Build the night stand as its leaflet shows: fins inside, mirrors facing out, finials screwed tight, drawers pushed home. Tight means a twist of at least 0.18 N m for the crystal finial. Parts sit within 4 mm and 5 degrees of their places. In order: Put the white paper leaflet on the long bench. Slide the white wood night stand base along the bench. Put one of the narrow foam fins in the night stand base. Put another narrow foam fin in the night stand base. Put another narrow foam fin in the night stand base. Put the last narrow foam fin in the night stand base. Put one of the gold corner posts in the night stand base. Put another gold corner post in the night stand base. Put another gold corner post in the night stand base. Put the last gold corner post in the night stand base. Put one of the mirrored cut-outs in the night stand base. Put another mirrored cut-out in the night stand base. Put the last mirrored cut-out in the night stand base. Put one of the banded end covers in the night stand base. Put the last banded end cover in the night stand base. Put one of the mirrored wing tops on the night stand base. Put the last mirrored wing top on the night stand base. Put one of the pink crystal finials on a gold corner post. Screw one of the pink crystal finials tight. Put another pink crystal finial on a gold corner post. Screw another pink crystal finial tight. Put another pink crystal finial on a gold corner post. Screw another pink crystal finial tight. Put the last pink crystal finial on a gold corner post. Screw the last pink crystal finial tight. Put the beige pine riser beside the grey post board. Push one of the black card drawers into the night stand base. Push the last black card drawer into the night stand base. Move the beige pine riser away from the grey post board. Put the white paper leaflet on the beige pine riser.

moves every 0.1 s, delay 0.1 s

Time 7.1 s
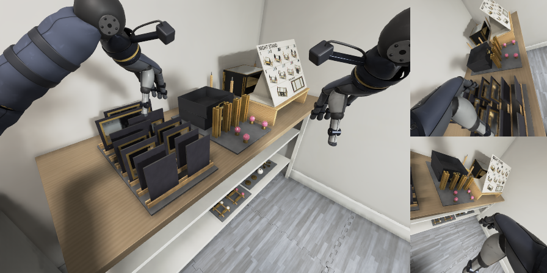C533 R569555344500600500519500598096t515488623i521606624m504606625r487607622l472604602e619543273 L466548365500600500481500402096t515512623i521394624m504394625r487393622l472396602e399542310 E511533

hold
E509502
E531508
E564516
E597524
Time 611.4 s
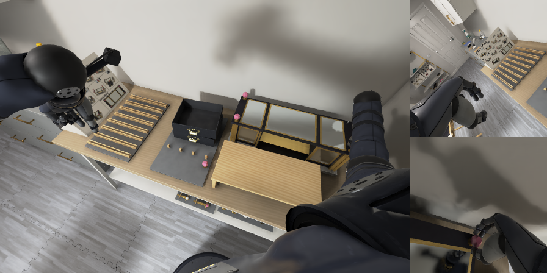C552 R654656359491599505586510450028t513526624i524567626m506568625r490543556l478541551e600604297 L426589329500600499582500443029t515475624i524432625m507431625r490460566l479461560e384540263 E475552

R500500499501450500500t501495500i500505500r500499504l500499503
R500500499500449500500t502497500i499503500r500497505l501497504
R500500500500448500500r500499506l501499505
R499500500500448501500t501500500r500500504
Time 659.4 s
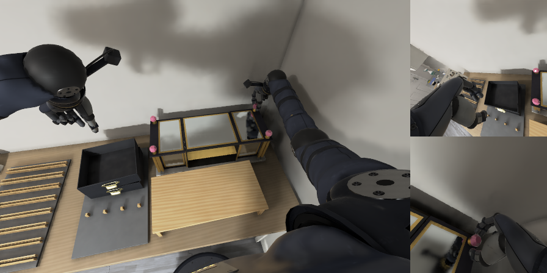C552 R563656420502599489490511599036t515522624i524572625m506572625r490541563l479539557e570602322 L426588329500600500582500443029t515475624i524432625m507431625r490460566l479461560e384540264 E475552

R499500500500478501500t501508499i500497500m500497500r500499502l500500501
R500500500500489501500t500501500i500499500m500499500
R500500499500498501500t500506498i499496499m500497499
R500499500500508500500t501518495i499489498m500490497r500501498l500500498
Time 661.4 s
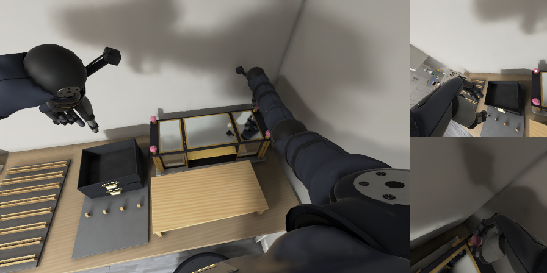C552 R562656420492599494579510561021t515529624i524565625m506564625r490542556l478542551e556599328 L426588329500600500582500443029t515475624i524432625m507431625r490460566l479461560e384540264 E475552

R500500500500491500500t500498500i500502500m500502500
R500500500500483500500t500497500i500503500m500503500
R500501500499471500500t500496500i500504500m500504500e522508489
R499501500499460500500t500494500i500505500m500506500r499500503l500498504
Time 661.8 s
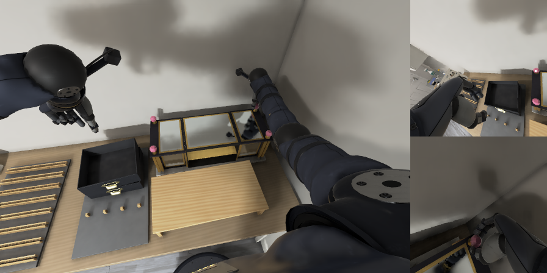C552 R562656420494599492561510578028t515525624i524568625m506568625r491542556l478542551e562602325 L426588329500600500582500443029t515475624i524432625m507431625r490460566l479461560e384540264 E475552

R500500500500454501500t500496500r499499503l500499503
R500499499500453501500m501503500r500498507l500498506
R501499500501454501500i500501500r500499505
R500500500501456501500t500505500i500496500m500496500r500500506l501499505
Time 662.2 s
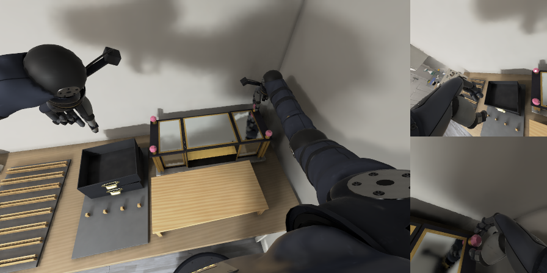C552 R562656420500599489498511599036t515521624i524572625m506572625r490540563l478539557e571601322 L426588329500600500582500443029t515475624i524432625m507431625r490460566l479461560e384540264 E475552

R499500500501465501500t500508500i500492500m500492500
R500499500500477500500t501509498i499496499m500496499r500500501l501500501
R500499500500489500500t500502500i500498500m500498500r500500501
R500499500500499500500t500498500m500495500
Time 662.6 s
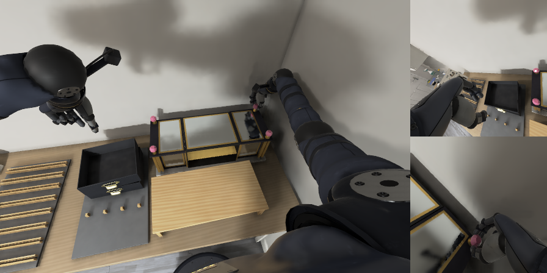C552 R563656420504599490463511592024t516528624i524567625m506567625r490540566l479539560e572598325 L426588329500600500582500443029t515475624i524432625m507431625r490460566l479461560e384540264 E475552

R500499500500508501500i500501500m500496500
R500500499500517501500t500502500i500499500m500499500
R500500499500530500500t501514496i499493498m500495497r500500498l500500499
R500500499500540500500t501519495i499490498m500492497r500500497l500500497
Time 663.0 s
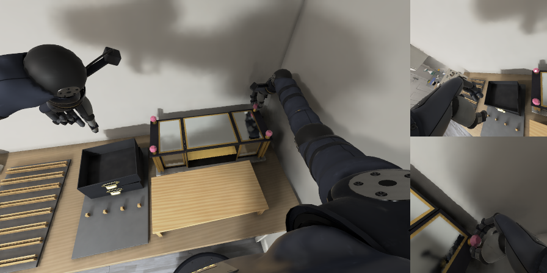C552 R563656420501599490487510599023t515528624i524566625m506565625r490540566l479539559e572600322 L426588329500600500582500443029t515475624i524432625m507431625r490460566l479461560e384540264 E475552

R500500500500544500500t502515496i499492498m500493497r500500497l501500497
R500500500500546500500t503517495i499491498m499492497r500500497
R499500500499546499500t503520494i498490497m499491496r500500497l501501497
R499500500499544499500t504523492i498489496m499489495r500500497
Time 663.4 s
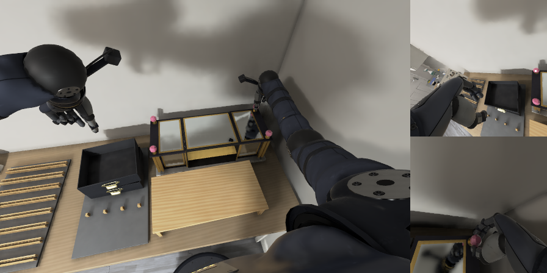C552 R563656420494599491550511586021t514529624i524565625m506564625r490540562l480539556e565602323 L426588329500600500582500443029t515475624i524432625m507431625r490460566l479461560e384540264 E475552

R500500500500535499500t504525491i498487496m500488495r500500497l500500498
R500499500500523500500t505527490i498486496m500488495r500500497l500500498
R500499500500511500500
Ri498487496r499501498l500501498
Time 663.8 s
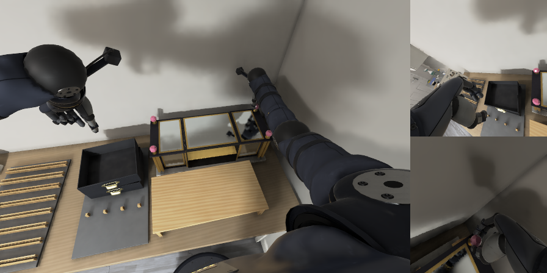C552 R563656420492599494578510562020t514529624i524565625m507564624r491540559l479540553e558599327 L426588329500600500582500443029t515475624i524432625m507431625r490460566l479461560e384540264 E475552

Rt505525491i498488496m499489496
hold
Rt504518494i498491497m499492497r500501499
Rt501506499i500497499m500498499r501500500
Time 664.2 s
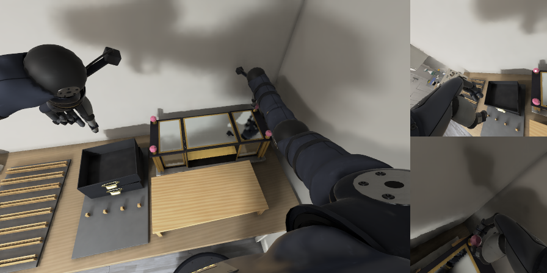C552 R562656420492599494578510562020t514529624i524565625m506564625r490541557l479541552e557599327 L426588329500600500582500443029t515475624i524432625m507431625r490460566l479461560e384540264 E475552

R499500501500498500500t500499500i500501500m501501500r500500501
R499500501500492500500t500498500i500502500m501502500
R499500500500483500500t500497500i500503500m500503500
R500500500499471500500t500497500i500504500m500504500
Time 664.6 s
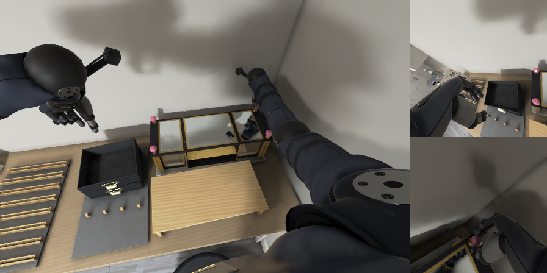C552 R562656421493599493570510571026t514526624i524567625m507567625r490541558l479541551e560601326 L426588329500600500582500443029t515475624i524432625m507431625r490460566l479461560e384540264 E475552

R500500500499460500500t501495500i500505500m500506500r500500502l500499502
R500500500500455500500m500505500r500500504l500499505
R501500499500454501500r500499503l500499504
R501500499500454501500r500500502
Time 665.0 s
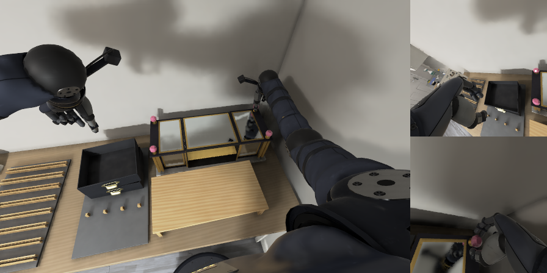C552 R562656420499599489515511598036t515522624i524572625m506572625r490541561l478539556e569602322 L426588329500600500582500443029t515475624i524432625m507431625r490460566l479461560e384540264 E475552

R500500500501457501500t500505500i500496500m500496500r500500505l500500504
R500500500501466501500t500510500i500489500m500489500
R501499500500478500500t501507499i500497499m500497499r500500502l501500502
R500499500500489500500t500501500i500498500m500498500r500500501l501500501
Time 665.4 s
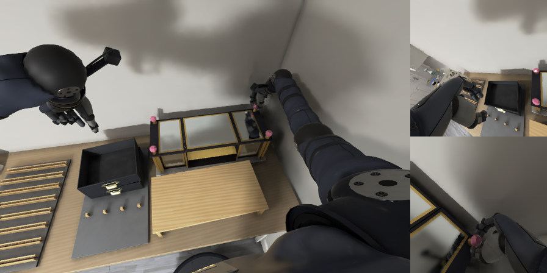C552 R563656420503599490468510594024t515527624i524566626m506566625r490540566l478539559e572599324 L426588329500600500582500443029t515475624i524432625m507431625r490460566l479461560e384540264 E475552

R500500500500498501500t500505499i499496499m500497499
R500499500500508501500t501517495i499489498m499490497r500500498l500500498
R500500499500517500500t503529489i498484495m499486494r500500497
R500500499500530500500t504531488i498484495m499486494r500500497l501500497
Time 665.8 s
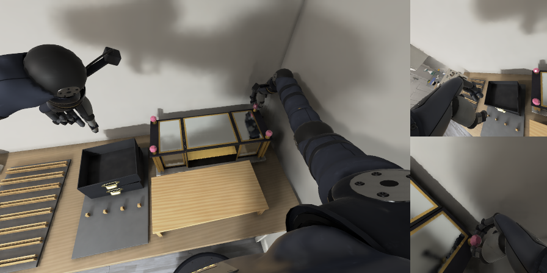C552 R563656420503599490470510595021t515529624i524565625m506564624r490540565l479539558e572598325 L426588329500600500582500443029t515475624i524432625m507431625r490460566l479461560e384540264 E475552

R500500500500541500500i497484495r500500497l501501497
R500500500500545500500r500500497
R500500500500546500500t504528489i497485495m500488495r500500497l500500498
R500500500499547499500t504526490m500489496r500500497l500500498
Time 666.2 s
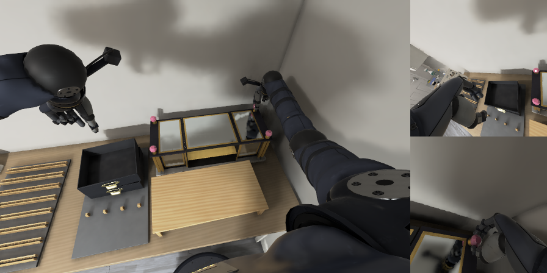C552 R563656420496599491527510596020t515530624i523565625m505563624r490540561l479540555e569603322 L426588329500600500582500443029t515475624i524432625m507431625r490460566l479461560e384540264 E475552

R500500500499545499500t504525491i498486495m500490496l500500498
R500500500500535499500t503523492i499487496r500501497l500501498
R499499500500523500500i499488496m500491496l500501498
R500499500499511500500t504522493m500491497
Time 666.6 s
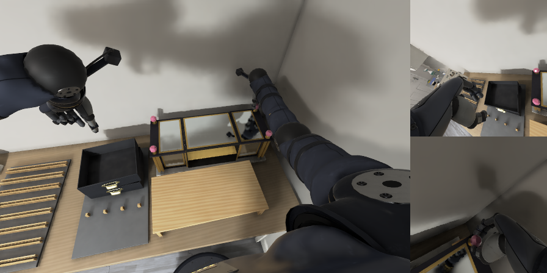C552 R563656420492600494575510565020t514529624i524564625m506563624r490541558l479540552e559600326 L426588329500600500582500443029t515475624i524432625m507431625r490460566l479461560e384540264 E475552

Rt504521493r499501499l500501499
Ri498489497m500491497
R499500500500500500500t504520493m500492497r500501499
Rr500502499
hold
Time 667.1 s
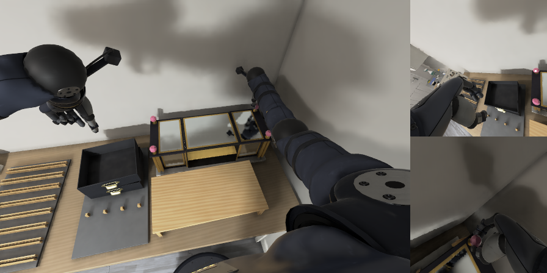C552 R562656420492599494579510561020t514529624i524564625m506563625r490543556l478542551e557599328 L426588329500600500582500443029t515475624i524432625m507431625r490460566l479461560e384540264 E475552

Rt503515496i499492498m500494498
Rt501505499i500497499m500498499r500499500
R499500501500498500500t500499500i500501500m500501500
R499500501500491500500t500498500i500502500m500502500
R499500500500483500500t500497500i500503500m500503500
R500500500500471500500t500496500i500504500m500504500
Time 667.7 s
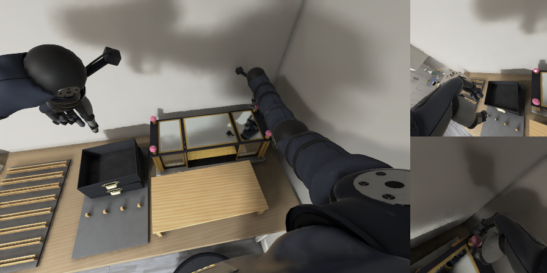C552 R562656421492599494575510565024t514527624i524566626m506565625r490542556l478542551e558599327 L426588329500600500582500443029t515475624i524432625m507431625r490460566l479461560e384540264 E475552

R500500500500460500500t501495500i500505500m500507500r500500503l500498504e528508488
R501500500500455500500m500506500r500499504l500499503
R501500499500454501500m500503500r500498507l501498506
R501500499500453501500l501499504
